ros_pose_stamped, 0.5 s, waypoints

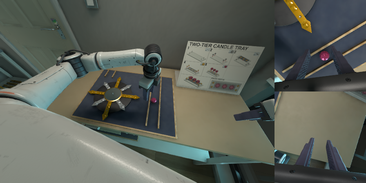R 437 -291 177, 32 -4 -95, 36 -92 16, 35. L 472 98 77, 9 -1 -100, 98 -19 9, 58. Base. Head 23 50. Camera 141 30 508, 58 25 -77, 39 -92 0
right_pose: {position: {x: 0.4369, y: -0.2909, z: 0.1773}, orientation: {x: 0.967, y: 0.195, z: 0.153, w: 0.053}}
right_gripper: {position: 0.0348}
left_pose: {position: {x: 0.4721, y: 0.0984, z: 0.0774}, orientation: {x: 0.771, y: 0.636, z: 0.030, w: 0.032}}
left_gripper: {position: 0.0578}
base: {forward: 0.0000, left: 0.0000, turn_left: 0.000}
head: {pan: 0.404, tilt: 0.881}

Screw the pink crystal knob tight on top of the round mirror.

right_pose: {position: {x: 0.4368, y: -0.2909, z: 0.1773}, orientation: {x: 0.967, y: 0.195, z: 0.153, w: 0.052}}
left_pose: {position: {x: 0.4822, y: 0.0632, z: 0.0627}, orientation: {x: 0.733, y: 0.680, z: 0.002, w: 0.001}}
